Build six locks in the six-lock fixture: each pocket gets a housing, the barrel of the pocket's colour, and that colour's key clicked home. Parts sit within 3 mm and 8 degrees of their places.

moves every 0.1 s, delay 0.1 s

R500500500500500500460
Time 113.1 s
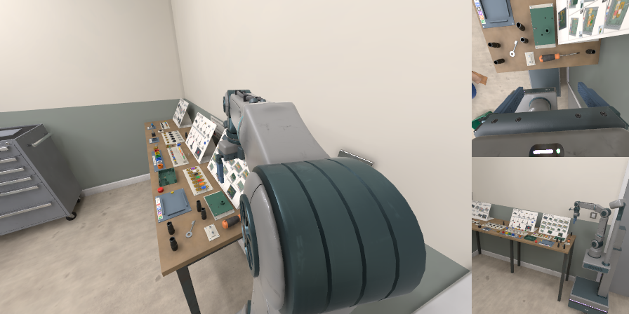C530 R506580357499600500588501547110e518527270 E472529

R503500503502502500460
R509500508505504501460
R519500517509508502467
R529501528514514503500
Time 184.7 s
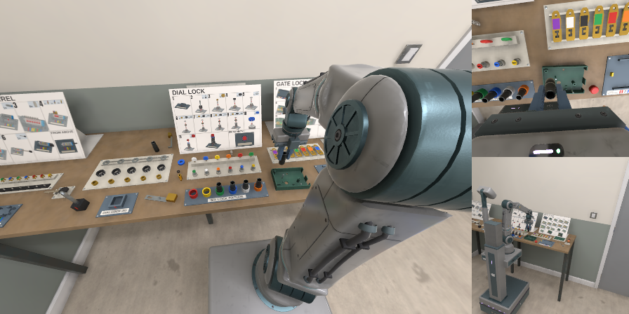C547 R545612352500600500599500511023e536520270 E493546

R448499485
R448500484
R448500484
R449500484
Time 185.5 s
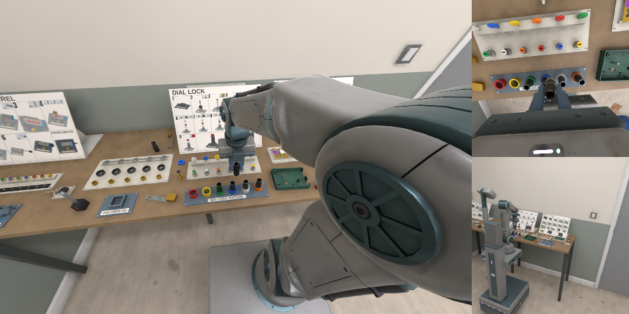C547 R499612339500600500599500511023e533521265 E493546

R451506485
R456513487
R467522491
R479527494
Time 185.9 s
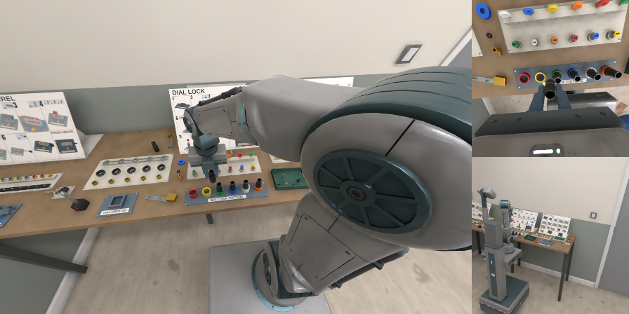C547 R479616332500600500599500512023e531521273 E493546

R491523498
R498515500501500500500
R501507500
hold
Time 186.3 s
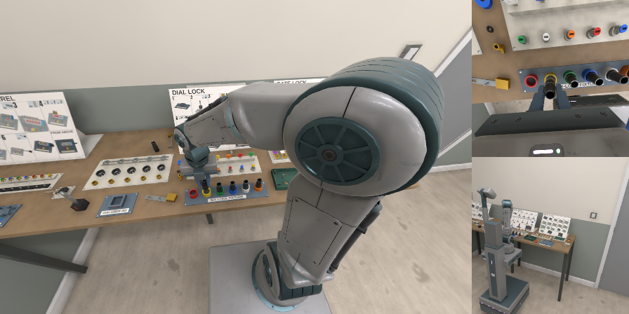C547 R475625331500600500599500511023e530521279 E493546

hold
hold
R500500500
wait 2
R500504500
R500509500
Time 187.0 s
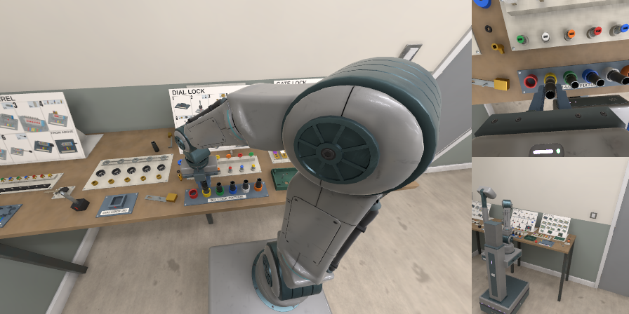C547 R475625331500600501599500511023e530521279 E493546

R500512500
R500512500
R500511500
R500510500
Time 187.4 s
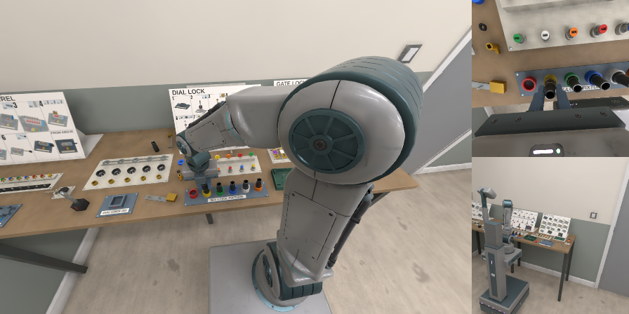C547 R475631331500600500599500511023e529522283 E493546

R500507500
R500504500
R500502500
hold
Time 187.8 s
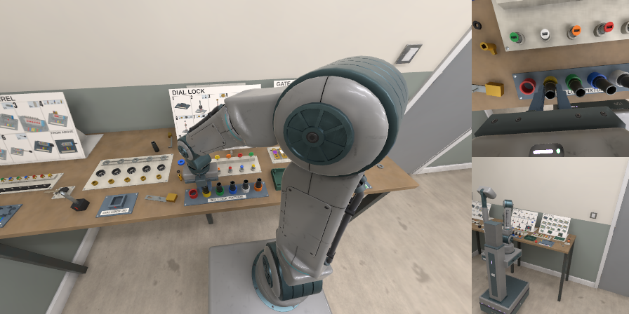C547 R475633331500600501599500511023e529522284 E493546

hold
R500502500500500500522
hold
hold
hold
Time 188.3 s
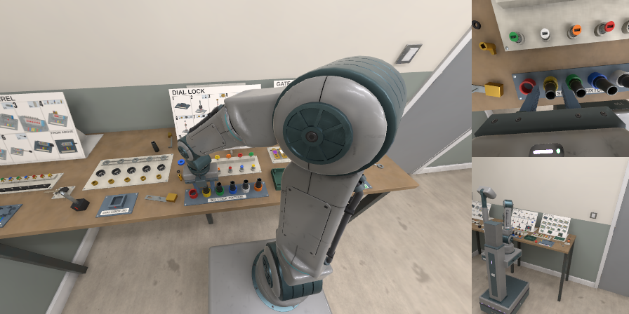C547 R475633331500600500599500511045e529522284 E493546

R501495500
R500487501
R498477502
R494468505501499500500
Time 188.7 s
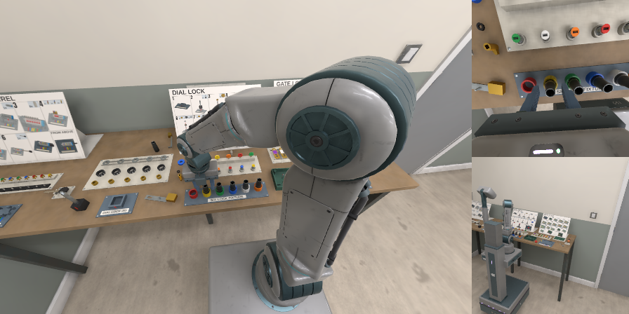C547 R475628332500600501599500511045e530522281 E493546

R486469513502498501500
R477480521504498501500
R468491529505497501500e495507534
R462497534506496502500
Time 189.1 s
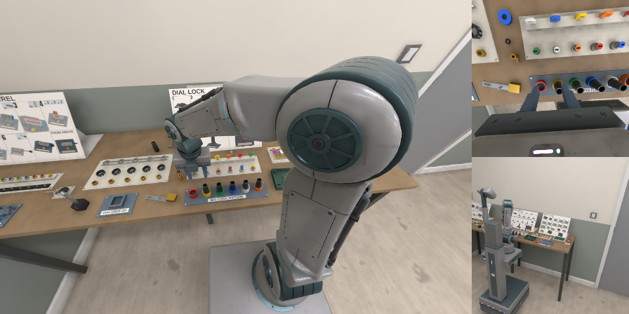C547 R466619340499600506599501515045e529523286 E493546

R459499538507496502500
R457500537507495502500
R457500537507495502500
R458500538507496502500
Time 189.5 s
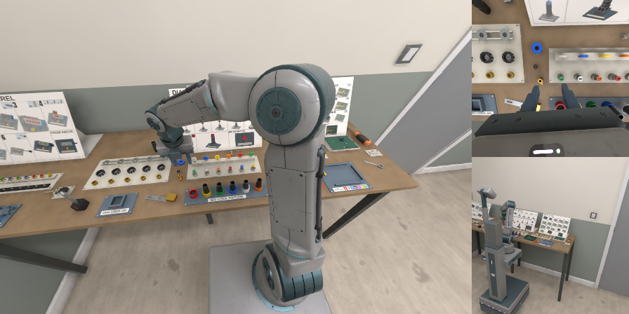C547 R448618356495599515598501522045e521530304 E493546

R458500538508496502500
R457501538508495503500
R457501537508495503500
R458501538508496502500
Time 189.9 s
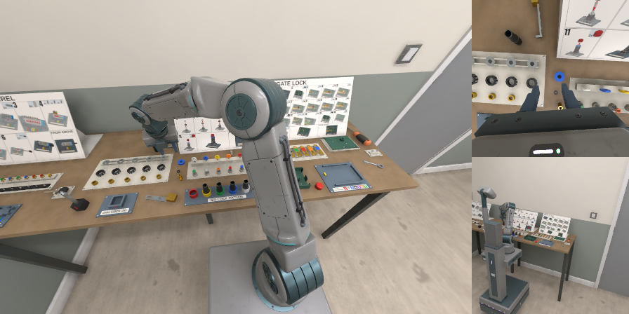C547 R429619373491596525596502528045e509539317 E493546

R458502538507496502500
R457503537507496502500
R460504535507496502500
R465505530507496502500
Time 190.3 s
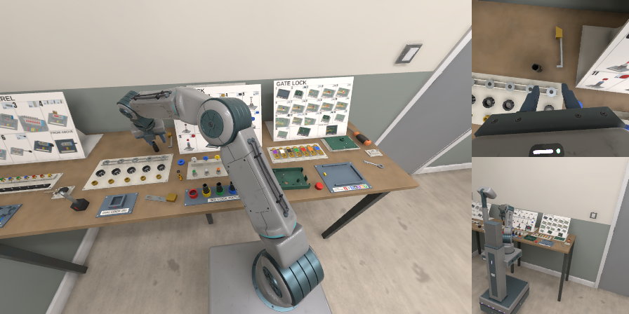C547 R412620388487594533594501534045e495554325 E493546

R475506523506497502500
R484507514504498501500
R492505507
hold
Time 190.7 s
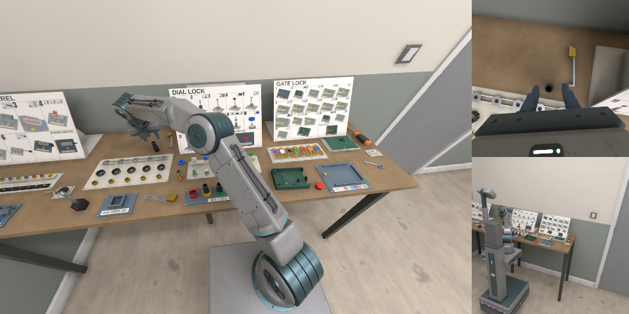C547 R404623395485591538593500537045e488562328 E493546

hold
hold
R500500500
R500501500
R500505498
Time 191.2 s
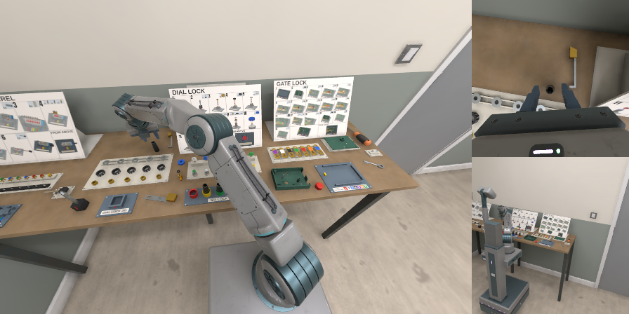C547 R404623396485591538593500537045e487562328 E493546

R500512497
R500519497500499501500e503501504
R500524497e503504506
R500520499
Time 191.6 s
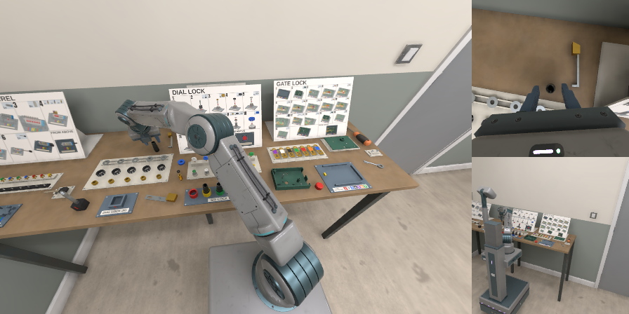C547 R404630394484591538593501537045e488562329 E493546

R499513499
R500506500
hold
hold
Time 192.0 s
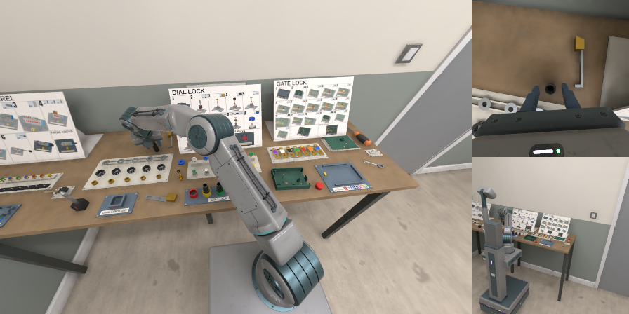C547 R403634394484591538593501537045e488563330 E493546

hold
R501500497500500500489
R502500495500500500460
R502499496500500500466
hold
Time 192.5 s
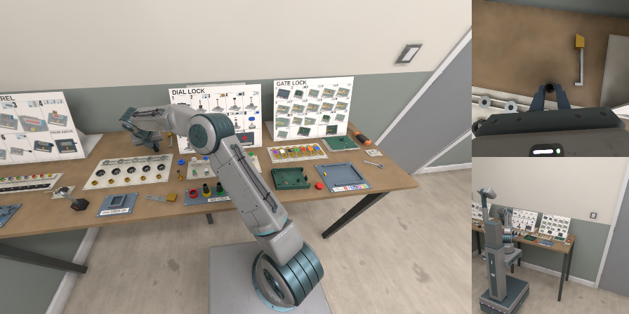C547 R404634393484591538593501537021e489562329 E493546

hold
R501498500
R501491500
R501482499
R503469496500501500500
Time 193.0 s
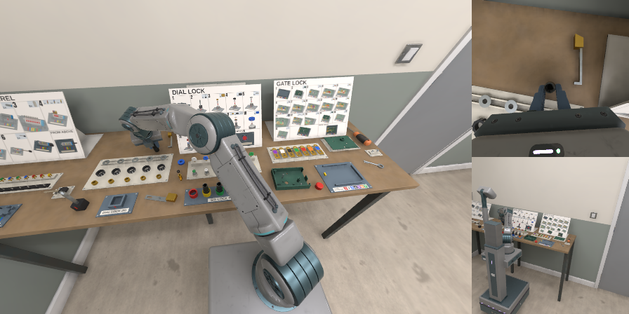C547 R404631393484591538593501538021e489561328 E493546

R508460491
R515461484500502500500
R522469477500503500500
R529481469500504500500
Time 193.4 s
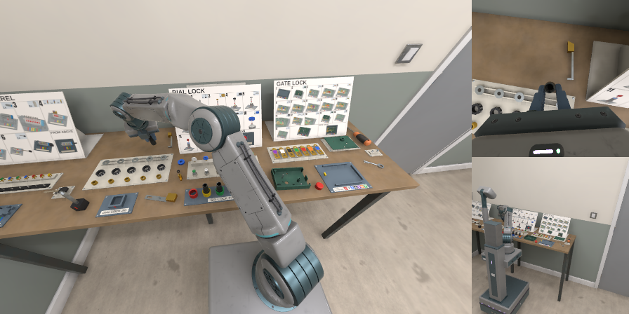C547 R409616388485591538594501535021e496550322 E493546

R533490464500504499500
R536496461500504499500
R537500460499505500500e530470470
R538501460499505500500
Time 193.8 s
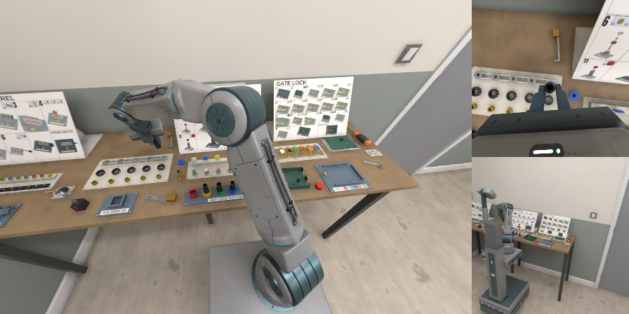C547 R423612372487591540596500529021e509535309 E493546

R538502460499505499500
R537502459500505499500
R538503459500505500500
R538505460499505500500
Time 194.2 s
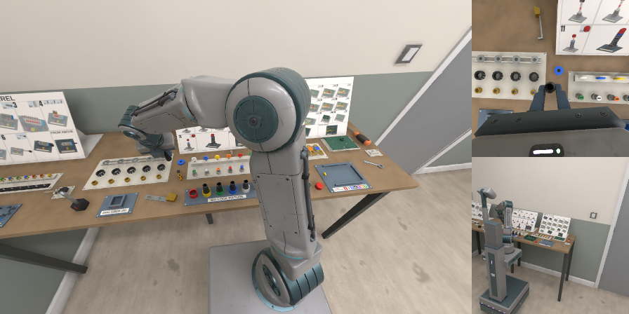C547 R440613355491591541598500522021e520525292 E493546

R537506460499505499500
R535509461499504499500
R534513463500504500500
R528517471500504500500
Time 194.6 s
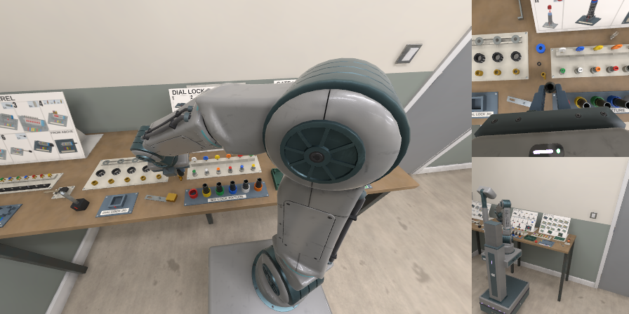C547 R455616338493591541599501515021e528521274 E493546

R519519480
R509518490
R503514496
R500507499
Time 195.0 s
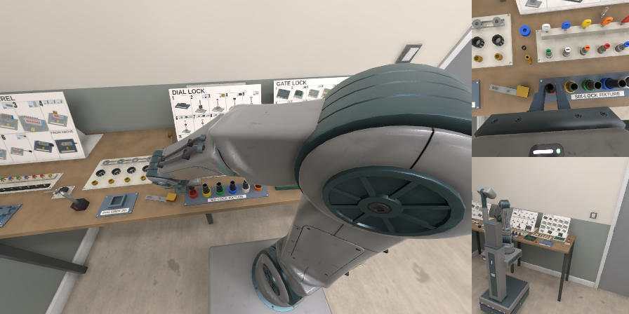C547 R463624330494591541599501512021e529521271 E493546

R500502500
hold
R500500500500501500500
hold
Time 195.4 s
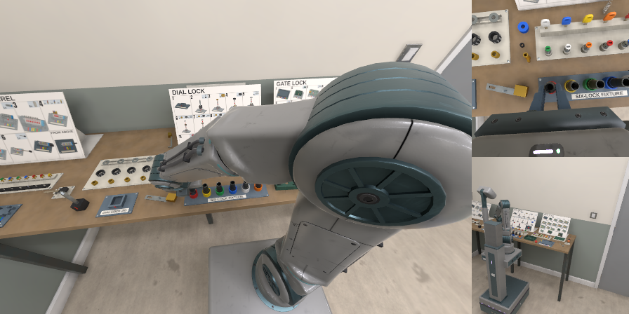C547 R463625330495591541599500512021e529521272 E493546

hold
R500499500
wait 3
R500504500
R501507500
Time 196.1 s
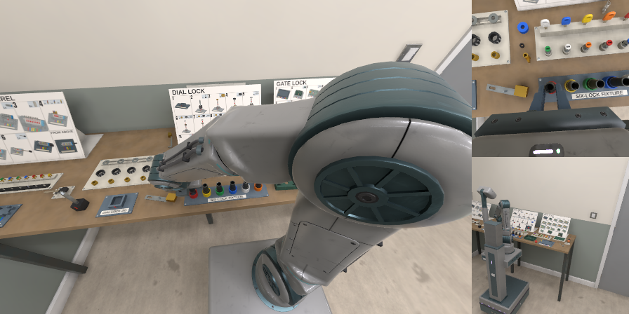C547 R462626330495591541599500512021e529521272 E493546

R500509500
R500508500
R500506500
R501507500
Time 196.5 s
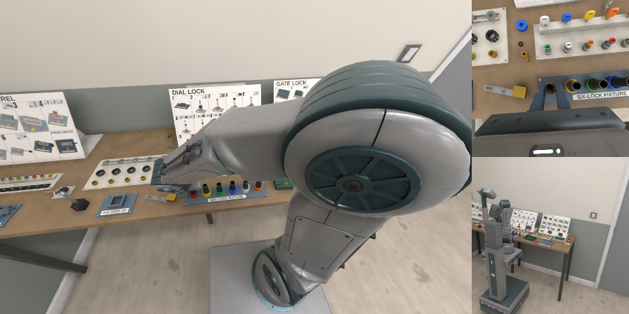C547 R462628330495591541599501512021e528521274 E493546

hold
R500506502
hold
hold
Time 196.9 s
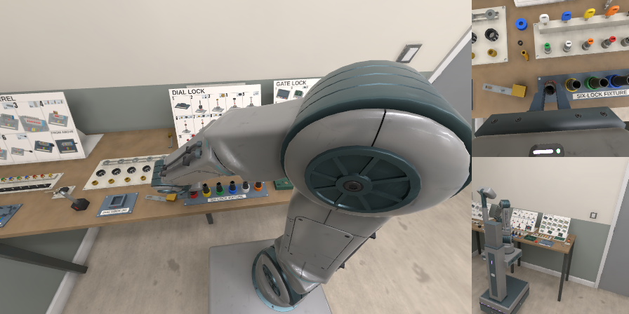C547 R462628330495591541599500512021e528521274 E493546

R500500502496500499500
R500495501493500499500
R501492500492500499500
R501492498494500500500
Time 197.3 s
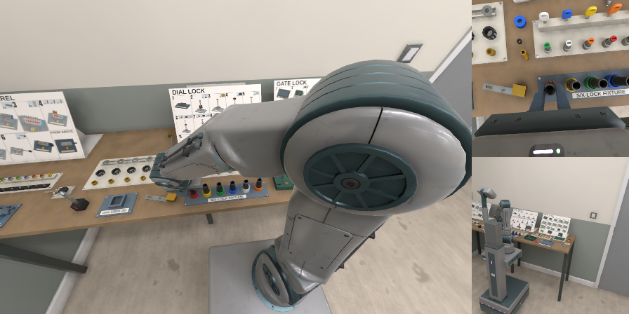C547 R463626329496594534599500512021e528521274 E493546

R500496499496500500500
hold
hold
hold
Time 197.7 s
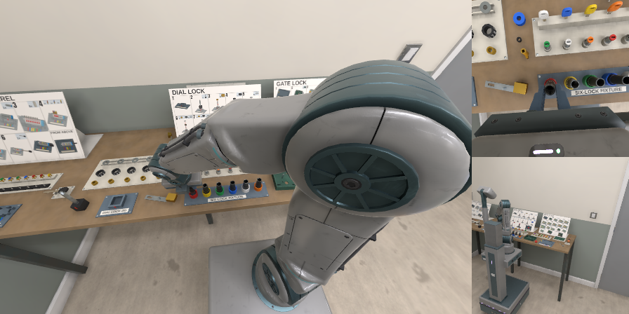C547 R463625329496595531599501512021e529521274 E493546

hold
R500503499
R500506499
R500507499
R500506500
R500505500
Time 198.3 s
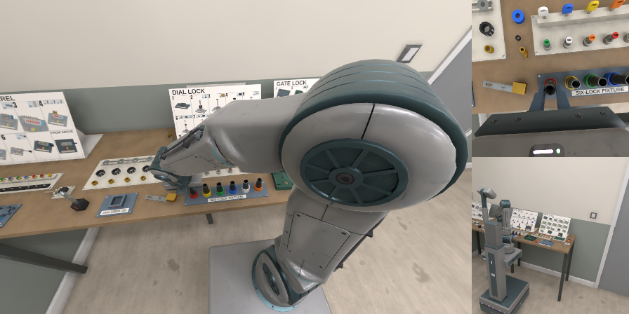C547 R463628329496595530599500512021e528521275 E493546

R500504500
hold
hold
hold
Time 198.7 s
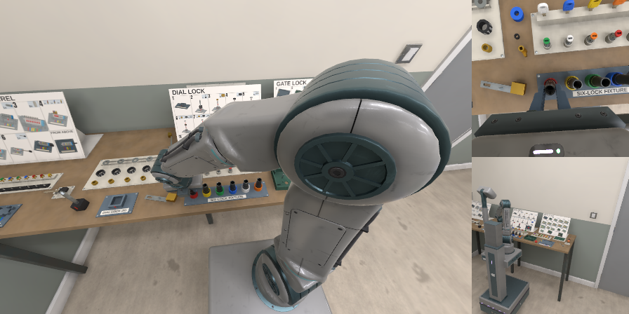C547 R463629329496595531599500512021e527521276 E493546

R500503500
R500506500
R500507500
R501506500
R500505500
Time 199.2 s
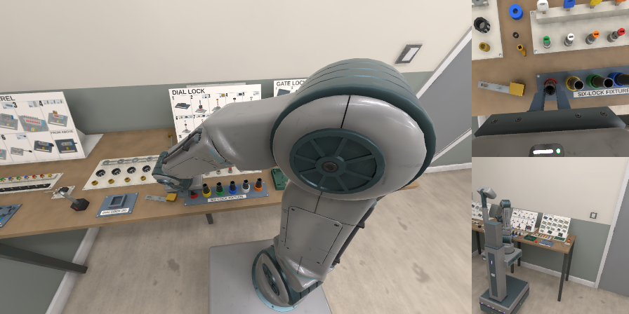C547 R463632329496595531599500512021e526522278 E493546

R500503500
hold
hold
R500501500500500500513
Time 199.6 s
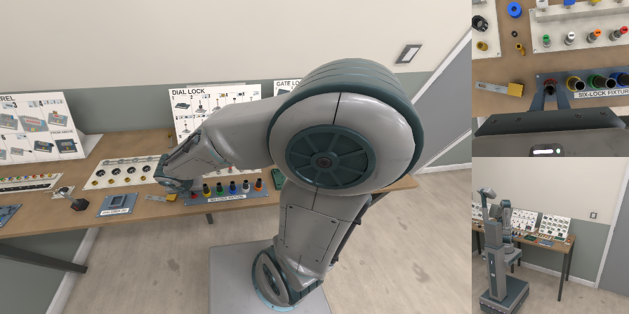C547 R463633329496595531599501512021e526522279 E493546

hold
hold
hold
R500495500
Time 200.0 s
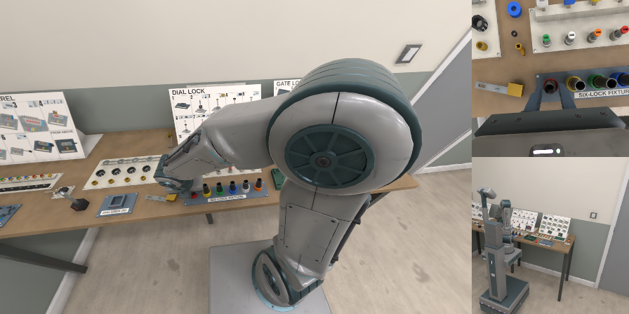C547 R463633329496595531599500512034e526522279 E493546

R500488500
R500479502499500500500
R500469507498500500500
R499467516495500499500
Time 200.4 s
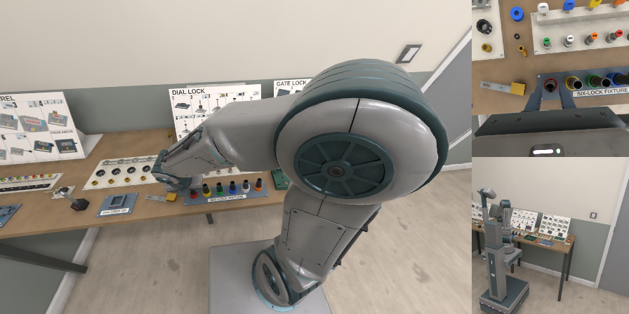C547 R463626330496595530599501512034e529521274 E493546

R497473526491500498500
R495486535487500498500
R495497541485500498500
R496510539486500498500
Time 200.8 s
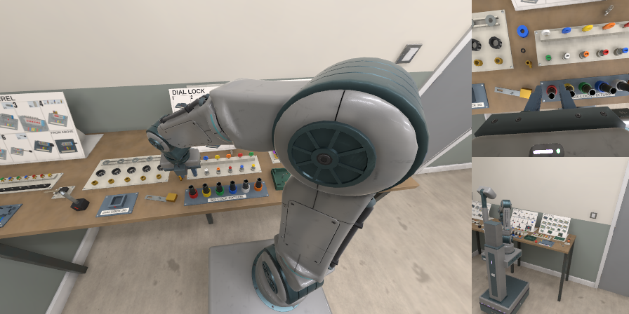C547 R461617342498599515599500512034e525523287 E493546

R496522533489500499500e490516552
R497529522493500500500
R499533512496500500500
R499529504
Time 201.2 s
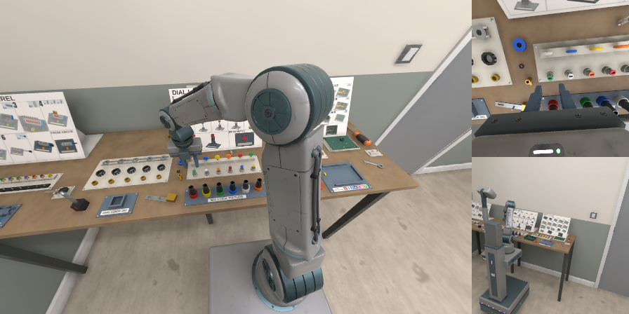C547 R460627354500600500599500512034e521530305 E493546

R500520501
R500510500
hold
hold
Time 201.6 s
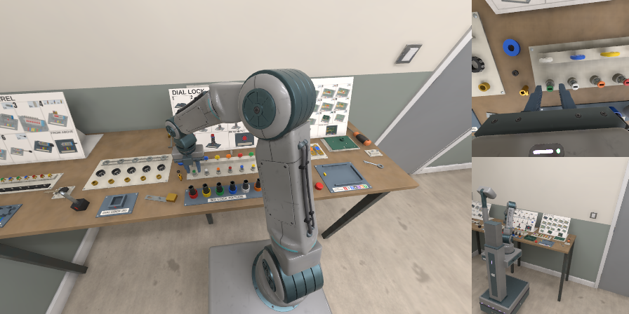C547 R459634355500600500599500512034e520531308 E493546

hold
hold
hold
R501500500500500500466
hold
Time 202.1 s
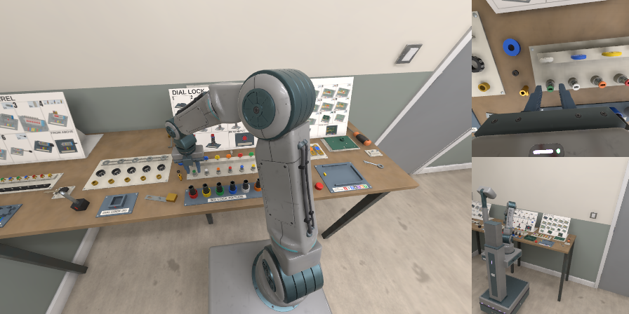C547 R460634355500600500599500512032e520531308 E493546

R500500500
hold
R500496500
R500490500
